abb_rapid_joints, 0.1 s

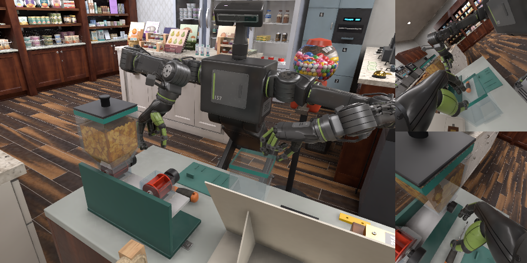R joints 106 16 -95 90 -98 100 -18, 528 -37 194, 29 35 -89, 15 -94 -32, 58, tips 15 10 125, 24 83 125, 6 83 125, -10 41 65, -22 40 58. L joints 72 81 -62 100 142 -75 -68, 393 291 202, 4 -36 -93, -10 93 -36, 22, tips 15 -29 124, 23 -65 126, 6 -65 125, -10 -40 66, -21 -39 59. Torso joints 310. Base. Camera 1039 441 563, -77 -48 -43, -54 84 2
T_ROB_R: MoveAbsJ [106.2,15.6,-94.8,89.8,-97.5,100.1,-18.0], vmax, fine, tool0;
T_ROB_R: g_MoveTo 58.3;
T_ROB_R: Set_thumb [14.9,9.7,124.6];
T_ROB_R: Set_index [24.1,82.9,125.3];
T_ROB_R: Set_middle [6.2,83.2,125.0];
T_ROB_R: Set_ring [-10.2,40.6,65.0];
T_ROB_R: Set_little [-21.8,39.6,58.2];
T_ROB_L: MoveAbsJ [72.0,80.5,-62.3,99.7,141.9,-75.5,-68.0], vmax, fine, tool0;
T_ROB_L: g_MoveTo 21.5;
T_ROB_L: Set_thumb [15.0,-28.7,124.3];
T_ROB_L: Set_index [23.5,-65.1,125.6];
T_ROB_L: Set_middle [6.5,-65.3,125.2];
T_ROB_L: Set_ring [-9.8,-40.3,65.9];
T_ROB_L: Set_little [-21.0,-39.1,59.3];
Set_torso [310.5];
Set_base [0.0,0.0,0.0];

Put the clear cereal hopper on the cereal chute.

T_ROB_R: MoveAbsJ [106.8,24.4,-95.1,96.1,-98.0,99.4,-24.8], vmax, fine, tool0;
T_ROB_R: g_MoveTo 58.7;
T_ROB_R: Set_thumb [14.8,9.9,124.6];
T_ROB_R: Set_index [24.0,83.0,125.3];
T_ROB_R: Set_middle [6.1,83.2,125.0];
T_ROB_R: Set_ring [-10.2,40.6,66.5];
T_ROB_R: Set_little [-20.8,39.7,59.0];
T_ROB_L: MoveAbsJ [72.0,80.5,-62.3,99.6,141.8,-75.5,-68.0], vmax, fine, tool0;
T_ROB_L: g_MoveTo 21.6;
T_ROB_L: Set_thumb [15.1,-28.5,124.3];
T_ROB_L: Set_index [23.5,-65.2,125.6];
T_ROB_L: Set_middle [6.5,-65.4,125.2];
T_ROB_L: Set_ring [-9.9,-40.2,65.9];
T_ROB_L: Set_little [-20.7,-39.1,59.4];
Set_base [0.1,0.0,0.0];
